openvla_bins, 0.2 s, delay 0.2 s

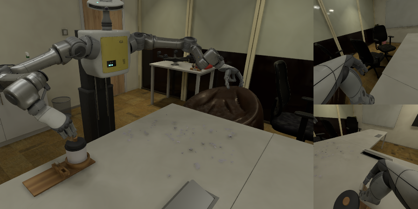R -342 117 825, 12 68 73, 88 27 -40, 12, tips 15 29 134, 17 64 135, 7 49 68, -11 47 60. L 474 -114 1259, 18 98 -3, -95 17 -26, 69, tips 12 -8 134, 26 -93 135, 7 -93 135, -11 -44 71. Base. Camera 1365, 2 -93 -37

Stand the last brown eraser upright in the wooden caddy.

122 161 137 137 143 141 0 128 128 128 128 128 128 128 128 128 128 128 128 128 128 128 128 128 128 170 128 128 128 128 128 128 128 128 128 128 128 128 128 128 128
